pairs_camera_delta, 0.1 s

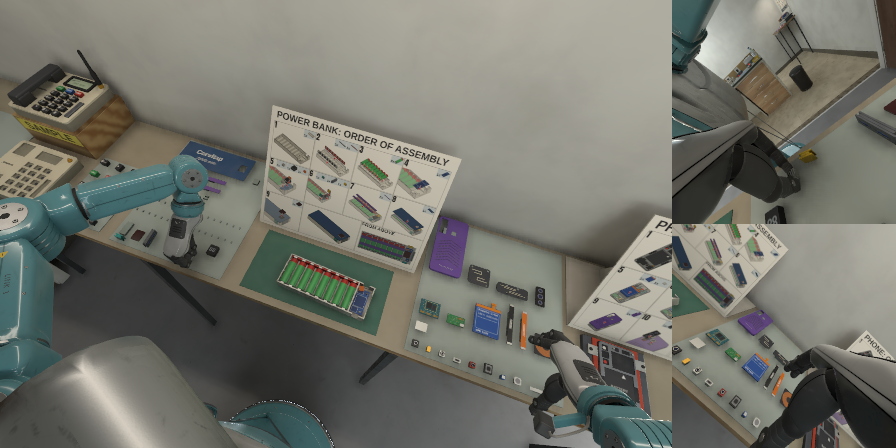R 351 261 579, -5 51 86, 33 -80 50, 96, tips 15 -12 123, 21 106 124, 4 106 125. L -353 80 797, -5 52 86, 22 -83 51, 2, tips 15 -33 125, 16 -57 125, 7 -44 70. Base. Camera 1620, 5 -52 -86

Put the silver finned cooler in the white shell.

R: position x=+0 y=+0 z=+0 thumb thumb_x=+0 thumb_y=+0 thumb_z=+0 | L: position x=-1 y=+2 z=+1 rotation rx=-0.5 ry=-0.1 rz=+0.0 grip=-2 thumb thumb_x=+1 thumb_y=-11 thumb_z=-3 index index_x=+1 index_y=+7 index_z=-2 middle middle_x=+0 middle_y=+0 middle_z=-2 | base forward=+0 left=+0 turn_left=+0.0
